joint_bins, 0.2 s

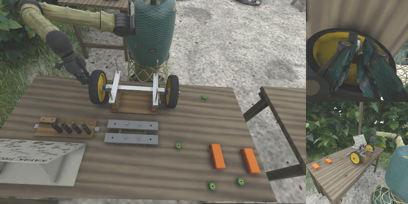R joints 150 75 44 119 -64 -87 -45, 570 -401 167, 2 19 -98, -99 10 0, 11. Torso joints 445. Base. Camera 1142 -130 768, -57 11 -82, 9 99 8

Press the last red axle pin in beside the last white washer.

127 128 127 129 127 130 129 1 128 128 128 128
